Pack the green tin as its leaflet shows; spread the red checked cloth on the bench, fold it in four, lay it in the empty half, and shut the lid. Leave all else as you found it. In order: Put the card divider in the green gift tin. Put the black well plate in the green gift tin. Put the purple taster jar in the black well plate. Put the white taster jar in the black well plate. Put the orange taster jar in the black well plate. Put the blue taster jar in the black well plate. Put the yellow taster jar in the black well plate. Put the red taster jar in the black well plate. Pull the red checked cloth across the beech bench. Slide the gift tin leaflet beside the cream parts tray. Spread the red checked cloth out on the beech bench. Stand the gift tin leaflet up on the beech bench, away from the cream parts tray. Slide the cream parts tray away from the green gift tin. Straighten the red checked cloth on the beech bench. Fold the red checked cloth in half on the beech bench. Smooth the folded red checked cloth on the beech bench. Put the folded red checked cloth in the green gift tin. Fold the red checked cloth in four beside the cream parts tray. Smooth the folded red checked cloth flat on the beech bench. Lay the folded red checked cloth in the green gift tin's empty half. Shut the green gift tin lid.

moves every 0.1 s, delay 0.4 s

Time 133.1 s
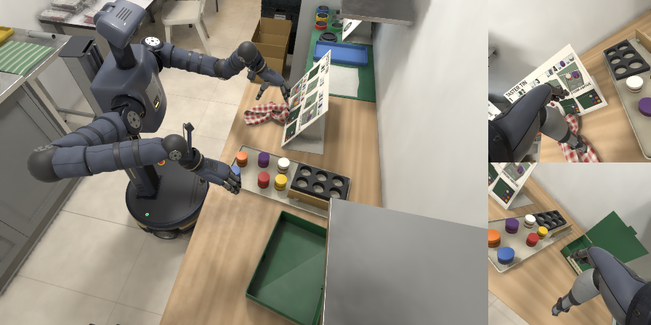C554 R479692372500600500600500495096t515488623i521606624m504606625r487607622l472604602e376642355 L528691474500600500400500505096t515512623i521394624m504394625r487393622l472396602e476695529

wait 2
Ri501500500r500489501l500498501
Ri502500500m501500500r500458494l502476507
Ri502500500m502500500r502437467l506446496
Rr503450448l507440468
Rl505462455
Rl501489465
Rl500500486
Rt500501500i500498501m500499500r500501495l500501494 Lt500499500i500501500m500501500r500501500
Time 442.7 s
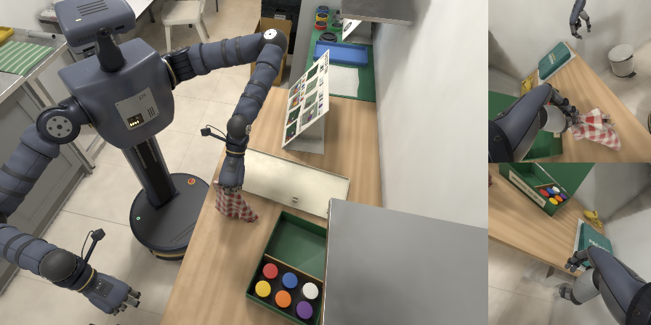C554 R415716293500600500592500460036t515521624i523572626m506572625r490540566l478539560e320679332 L485700372500600501524499597000t515464625i526454624m506453626r490457556l478459551e523625464

hold
hold
hold
hold
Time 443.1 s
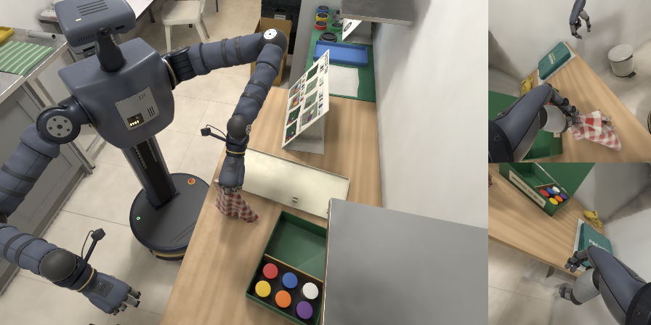C554 R415716293500600500592500460036t515521624i523572626m506572625r490540566l478539560e320679332 L486700372500600501524499597000t515464625i526454624m506453626r490457556l478459551e523625464

hold
hold
hold
hold
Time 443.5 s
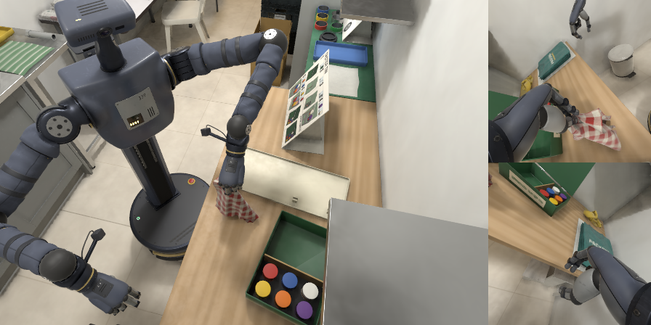C554 R415716293500600500592500460036t515521624i523572626m506572625r490540566l478539560e320679332 L486700372500600501524499597000t515464625i526454624m506453626r490457556l478459551e523625464

hold
hold
hold
hold
hold
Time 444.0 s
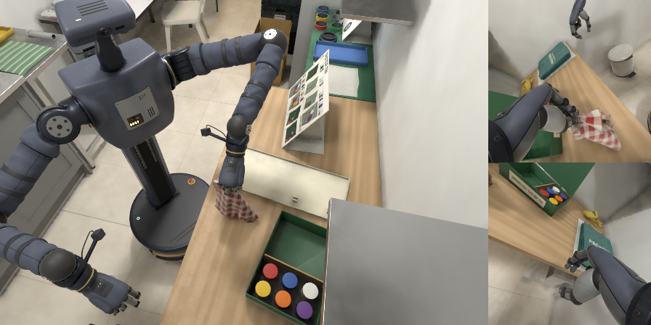C554 R415716293500600500592500460036t515521624i523572626m506572625r490540566l478539560e320679332 L486700372500600501524499597000t515464625i526454624m506453626r490457556l478459551e523625464

R501498503502502498500 L500494500
R503496507505503495500 L500486500
R504493511508504492500 L500478500
R506491514511506490500 L499474500500499500500
R507490516512507489500 L498472499500497500500e496486504
R507491516513506489500 L497472497500496500500e495484502
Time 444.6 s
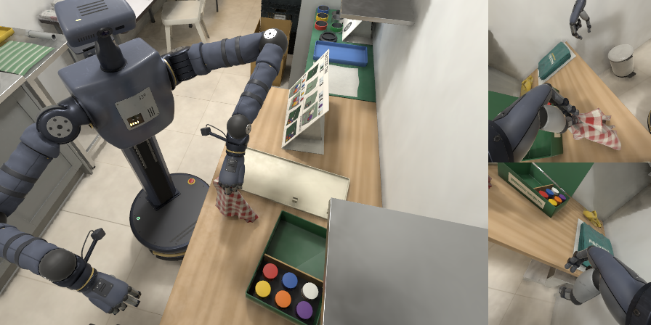C554 R416715294502600502591499459036t515521624i523572626m506572625r490540566l478539560e320679332 L486698372500600501524499597000t515464625i526454624m506453626r490457556l478459551e523625464

R506491516513506489500 L496473496500494500500e494483500
R506491516513507489500 L495474495500492500500e493483498
R507491516512507489500 L494474494499491500500e491482497
R507491516512507489500e490497506 L493476493499489500500
